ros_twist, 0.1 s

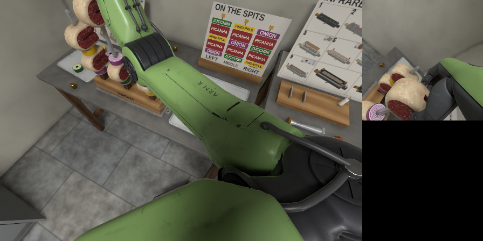R 684 2 447, 16 -19 -97, 79 61 1, 48, tips 15 15 124, 21 77 125, 4 77 125, -11 77 121. Base. Camera 112 -26 655, 45 -20 -87, -40 -92 0

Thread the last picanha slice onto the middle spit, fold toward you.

twist: {linear: {x: -0.004, y: -0.006, z: -0.002}, angular: {x: 0.00, y: 0.00, z: 0.00}}
gripper: {position: 0.033}
thumb: {thumb_x: 0.000, thumb_y: 0.000, thumb_z: 0.000}
index: {index_x: 0.000, index_y: 0.000, index_z: 0.000}
middle: {middle_x: 0.000, middle_y: 0.000, middle_z: 0.000}
ring: {ring_x: 0.000, ring_y: 0.000, ring_z: 0.000}
cmd_vel: {linear: {x: 0.000, y: 0.000}, angular: {z: 0.00}}
